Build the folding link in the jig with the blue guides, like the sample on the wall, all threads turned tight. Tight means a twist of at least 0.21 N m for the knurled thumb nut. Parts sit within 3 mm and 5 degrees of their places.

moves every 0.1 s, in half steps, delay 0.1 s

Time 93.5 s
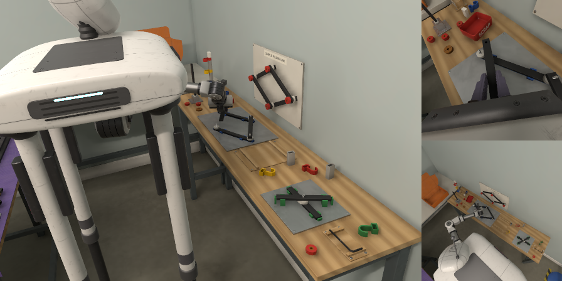C528 R501665643510569571599500487019e405611612

hold
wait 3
R501498497
hold
hold
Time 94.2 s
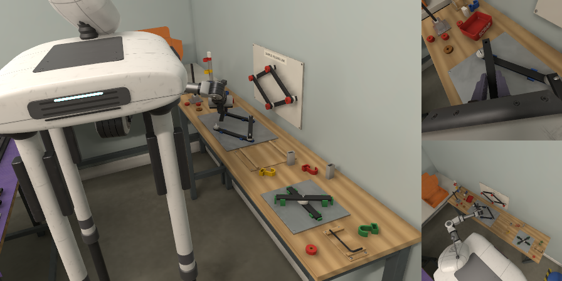C528 R501664643510570571599500486019e405611612

hold
R487502502501500502500e491494500
R477504503e482494500
R472506503501500502500e473494500
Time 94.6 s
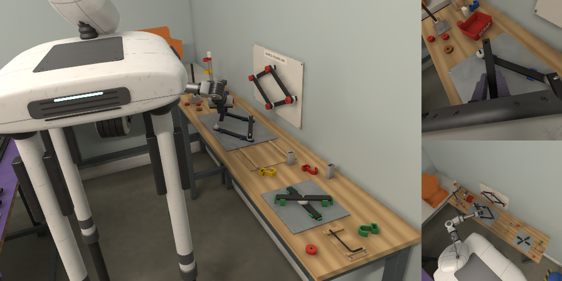C528 R499665643510569571599500486019e404610612

R471508501501500502500
R480508501
R491506500
R498508501
